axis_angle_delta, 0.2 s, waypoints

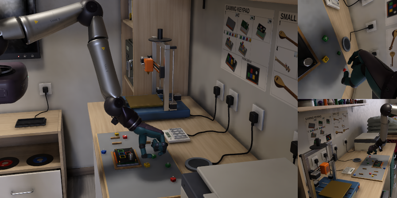R 584 -118 853, 13 -48 -87, 96 27 0, 14, tips 17 26 106, 17 66 107, 6 43 73, -10 40 65, -21 39 59. Base. Camera 312 -1215 1441, 21 93 -31, 98 -22 0

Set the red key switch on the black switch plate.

position: 2.2 -3.2 -0.3; rotation: -0.02 -0.05 1.00 4.0; gripper: 1.2; thumb: 0.0 0.1 -0.1; index: 0.0 -0.1 0.0; middle: 0.0 0.0 0.0; ring: 0.0 0.1 0.0; little: 0.0 0.0 0.0
base: 0.0 0.0 0.0
